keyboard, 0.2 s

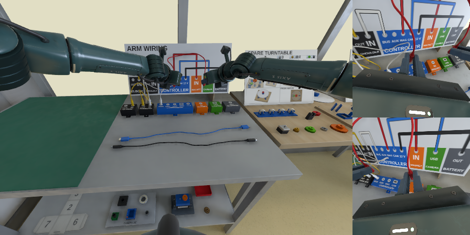R 137 213 584, -36 52 78, 90 -3 43, 11. L -12 213 574, 27 51 81, 94 3 -34, 11. Base. Camera 376, 0 59 81, 100 0 0

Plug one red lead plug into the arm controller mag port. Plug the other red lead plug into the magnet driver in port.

R> a1 f40 w5 i1 e2 j2 x11 L> d1 f41 w5 i2 q1 l2 x11
